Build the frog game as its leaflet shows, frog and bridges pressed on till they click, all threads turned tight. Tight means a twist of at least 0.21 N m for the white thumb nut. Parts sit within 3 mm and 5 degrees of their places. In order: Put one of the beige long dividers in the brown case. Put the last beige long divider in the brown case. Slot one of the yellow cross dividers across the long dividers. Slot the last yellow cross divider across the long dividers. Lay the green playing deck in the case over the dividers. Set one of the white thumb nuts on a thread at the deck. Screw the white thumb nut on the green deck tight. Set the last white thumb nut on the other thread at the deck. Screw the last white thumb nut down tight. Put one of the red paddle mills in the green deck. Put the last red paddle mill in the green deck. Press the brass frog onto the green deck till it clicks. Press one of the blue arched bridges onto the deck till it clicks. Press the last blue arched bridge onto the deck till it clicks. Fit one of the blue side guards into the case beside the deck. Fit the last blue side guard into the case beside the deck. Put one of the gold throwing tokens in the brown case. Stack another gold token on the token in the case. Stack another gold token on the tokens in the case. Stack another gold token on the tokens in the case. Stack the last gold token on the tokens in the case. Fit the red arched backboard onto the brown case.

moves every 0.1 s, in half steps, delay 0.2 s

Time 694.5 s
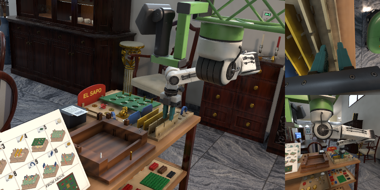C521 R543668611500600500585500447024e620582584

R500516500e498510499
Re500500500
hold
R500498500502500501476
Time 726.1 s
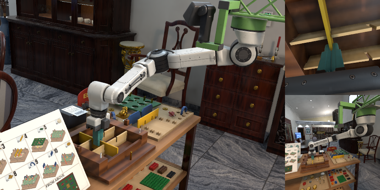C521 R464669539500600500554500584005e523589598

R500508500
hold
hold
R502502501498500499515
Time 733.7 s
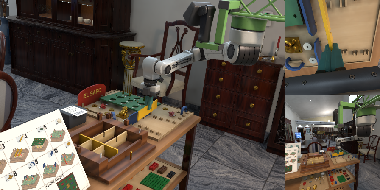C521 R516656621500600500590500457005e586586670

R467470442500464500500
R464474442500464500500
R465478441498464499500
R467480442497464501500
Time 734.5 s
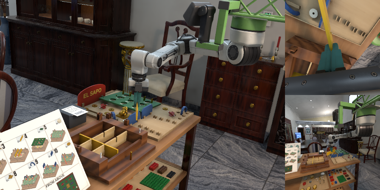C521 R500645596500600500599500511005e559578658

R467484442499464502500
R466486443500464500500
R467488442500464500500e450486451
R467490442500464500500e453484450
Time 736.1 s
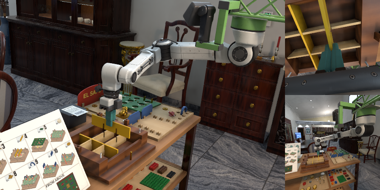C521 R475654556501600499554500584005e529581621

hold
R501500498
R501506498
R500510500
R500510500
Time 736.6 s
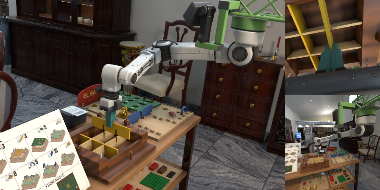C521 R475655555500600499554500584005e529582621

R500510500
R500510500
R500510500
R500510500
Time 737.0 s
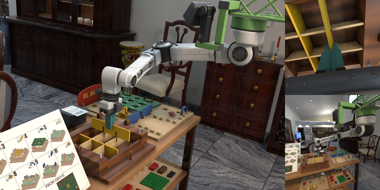C521 R475657555500600499554500584005e529583621

R500512500
R500512500
R502510501
R502510501
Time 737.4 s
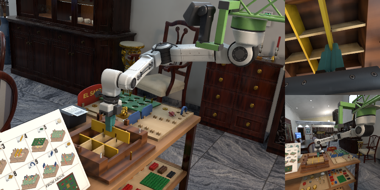C521 R475660555500600499554500584005e529585620

R500510500
R501510498
R501510498
R500510500
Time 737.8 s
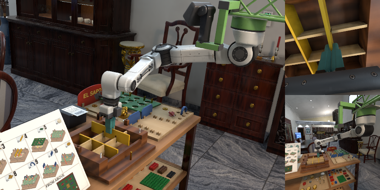C521 R475662555500600499554500584005e529586620

R500510500
R500510500
R500510500
R500510500
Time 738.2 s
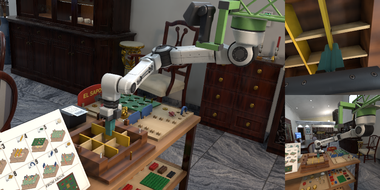C521 R475665555500600499554500584005e530588620

R500510500
R502512501
R502512501
R500510500
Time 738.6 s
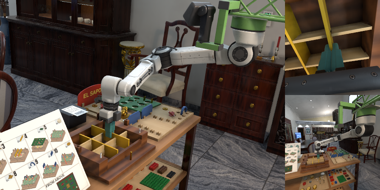C521 R475667555500600499554500584005e530589619

R500510500
R500510500
R500508500e498498496
hold
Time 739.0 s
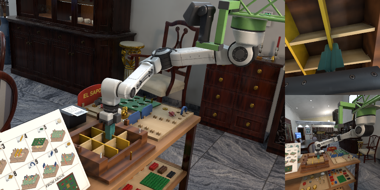C521 R475670555500600499554500584005e530591619

hold
hold
R500500500500500500515
hold
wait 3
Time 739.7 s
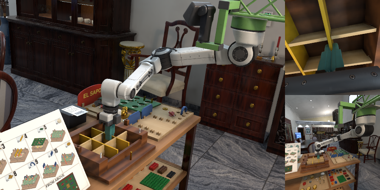C521 R475670555500600499554500584005e530590619

hold
hold
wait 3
R500472500
R501444503500500500540
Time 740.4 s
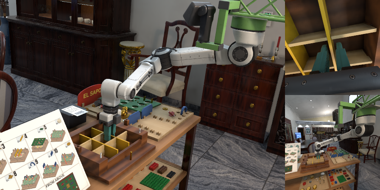C521 R475670555500600499554500584020e530590619

R503428518
R508430539
R511444566e522462559
R514464589e536470574
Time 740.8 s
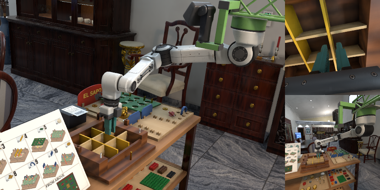C521 R475658558500600499554501584025e531583624

R516480601e544482576
R518490605497500501500e554490579
R517498607e557494574
R516504608e555498564
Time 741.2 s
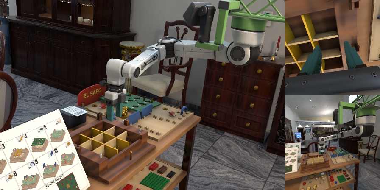C521 R479651577500600499554501584060e541579641

R517508607e555500557
R517510607500498500500e557502553
R517510607e559502550
R517510607499500502500e556496546
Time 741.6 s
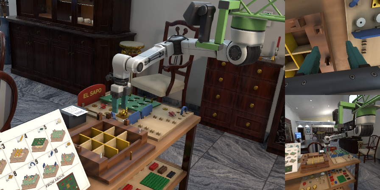C521 R483652601499600498554502584060e554579653

R517510607
R517510607
R515510606497500501500
R515512606e545498526
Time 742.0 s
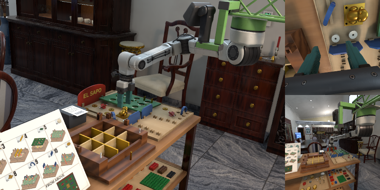C521 R487655624498600497553503585060e566579662

R517510607
R517510607
R517512607499500502500
R515510606e530502512
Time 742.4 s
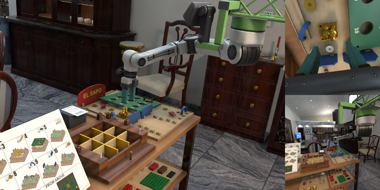C521 R492657647498600496553504585060e576579667

R515508606e523500508
R515510606500500500500e513502505
R517514607e508510502
R516516604499500502500e500512500
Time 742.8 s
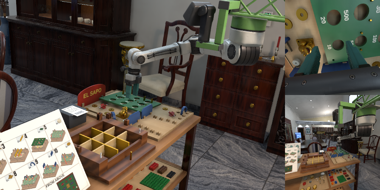C521 R496660670498600495553505585060e581580669

R514522596
R512532583
R509536556
R505534531
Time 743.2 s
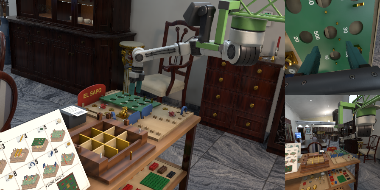C521 R500664692497600494553507585060e580584668

R502522513
hold
hold
hold
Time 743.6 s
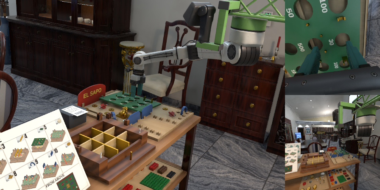C521 R501670698497600494553506585060e578587666

R497478494
R488460484
R476464465499500502500e494476503
R464482447e484484496
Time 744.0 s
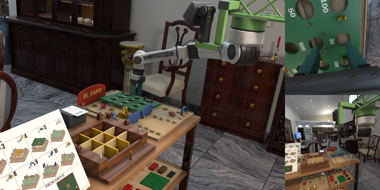C521 R500666696497600495553506585060e578585667

R459498439497500501500e475498488
R459512442e471506483
R469522457499500502500e478516485
R483524474e485516489
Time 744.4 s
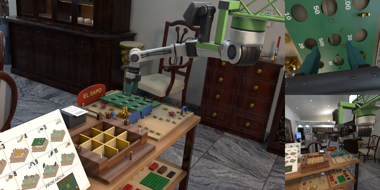C521 R491665685496600493553508584060e573584665

R493514489
R498504496
hold
hold
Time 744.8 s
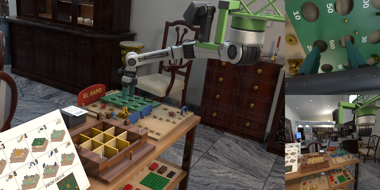C521 R489668681495600493553508584060e571586664

R500518500
R500536500
R500538500
R500526500500500500500
R502514501
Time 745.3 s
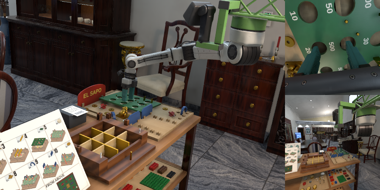C521 R489674681495600493553508584060e570590662

hold
hold
R500498500500500500460
R500498500500500500460
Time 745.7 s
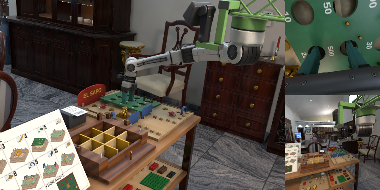C521 R489676681495600493553508584060e570591662

R500498500500500500460
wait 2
R501500498500500500467
hold
R500500500
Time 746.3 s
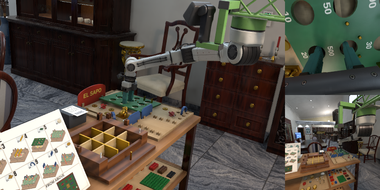C521 R489676681496600493553508584037e570591662

hold
hold
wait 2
R500474500
R500444496
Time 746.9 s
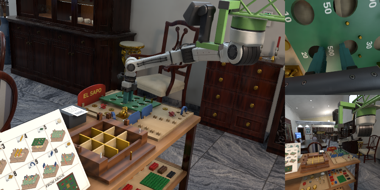C521 R489676681495600493553508584031e570591662

R500418484500496500500e513450521
R498412464500488500500e514444520
R497420441500480500500e510454515
R496436419501474498500e505462507
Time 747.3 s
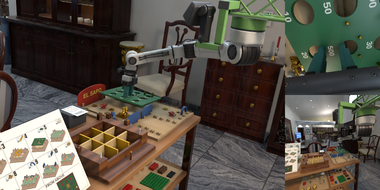C521 R488662678495600493550509586031e573582665

R496456406503470499500e492470502
R495470400503468499500e486476496
R495482396501466498500e480488491
R494488395501466498500e471494486
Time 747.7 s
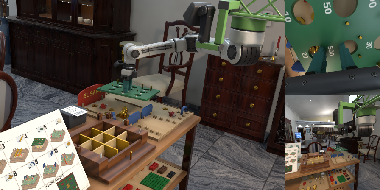C521 R487652659497600493530507595031e573576666

R495492396503466499500e472496484
R495494396503466499500e465498480
R495496396503466499500e460494477
R495496396502466501500e459498474
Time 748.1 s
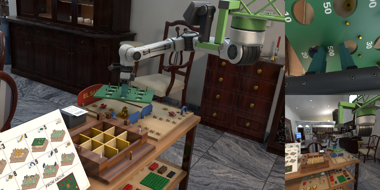C521 R485650636500600494505506600031e566575663

R494492395502466501500e455494470
R493494397502468501500e450498462
R495496396503468499500e451500460
R495494396502466501500e450494458
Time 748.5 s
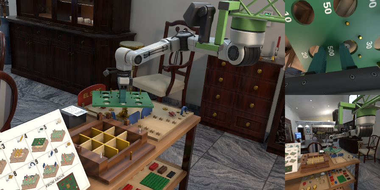C521 R483650613501600496480504598031e557575657

R495496396502466501500e447500451
R493492397502468501500e449498448
R495494396502468501500e450500443
R494496398502466501500e450498439
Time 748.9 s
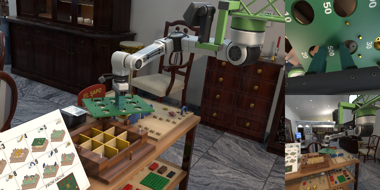C521 R481649591502600497456503590031e545574646

R493494397502466501500e453500436
R493494397501466503500e451498428
R495494396501468503500e455496426
R494494398501468503500e459498423
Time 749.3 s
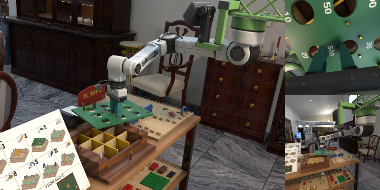C521 R479649568502600499434502575031e534574632

R494496402501468503500e465504425
R496500415501472503500e471504430
R497510441501482503500
R498520464502490501500
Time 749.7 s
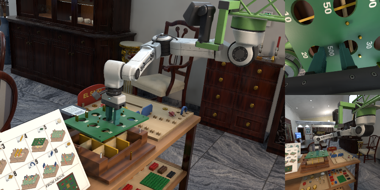C521 R478649547501600500418501558031e526575617

R499514486
hold
hold
hold
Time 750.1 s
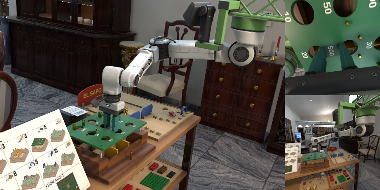C521 R477652542501600500416500554031e525577612

R500498500
R500502500501498503500
R500506500
R500506500
R500506500
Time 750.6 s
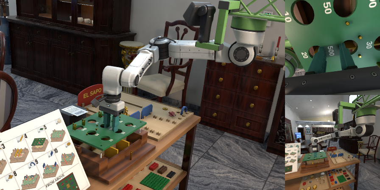C521 R477653542500600500415500553031e525577612

R501508498
R500508500
R500508500
R500506500
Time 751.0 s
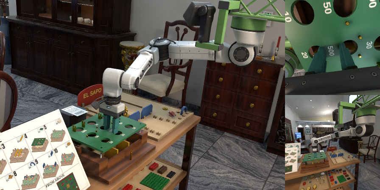C521 R477655542500600500415500553031e525579612

R500506500
R500508500
R500508500
R500506500
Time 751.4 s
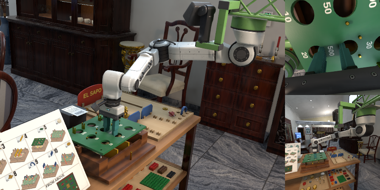C521 R477657542500600500415500553031e525580611

R500506500
R501508498
R501508498
R502508501
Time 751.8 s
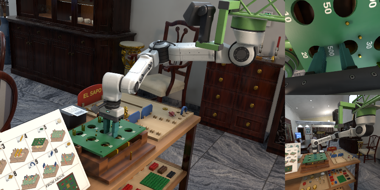C521 R477659542500600500415500553031e525581611

R502508501
R500506500
R498506499
R500506500
